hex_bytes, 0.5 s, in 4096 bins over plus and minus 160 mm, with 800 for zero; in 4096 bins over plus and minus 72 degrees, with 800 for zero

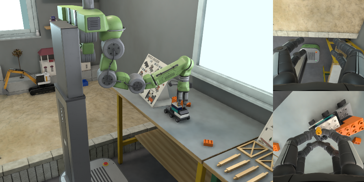R 289 679 1378, 0 100 -1, 4 1 100, 9, tips 18 -12 146, 18 14 145, -18 4 145, -18 -6 145. L -490 593 2124, 0 100 0, 86 0 51, 72, tips 18 44 147, 18 -44 146, -18 -43 147, -18 43 147. Base. Camera 798, 1 40 92, 100 -2 0

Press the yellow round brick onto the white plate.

7FC7FE7B4800800800FFF8008008008008008008008008008008008007FF8048008008008006E3800800800800800800800800800800800800800800800
